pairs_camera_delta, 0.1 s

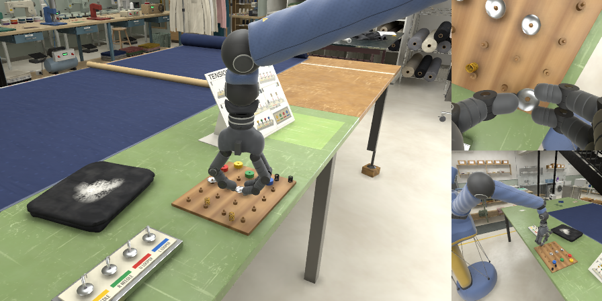R 37 100 932, 0 90 43, 98 8 -19, 16, tips 0 -21 158, 15 17 159, -15 17 160. Base. Camera 1422, 0 -90 -43

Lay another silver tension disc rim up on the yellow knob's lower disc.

position x=-40 y=+15 z=-33 rotation rx=-0.4 ry=+2.0 rz=+1.1 grip=-3 thumb thumb_x=+0 thumb_y=+1 thumb_z=-1 index index_x=+0 index_y=-1 index_z=+0 middle middle_x=+0 middle_y=-2 middle_z=-1 | base forward=+0 left=+0 turn_left=+0.0
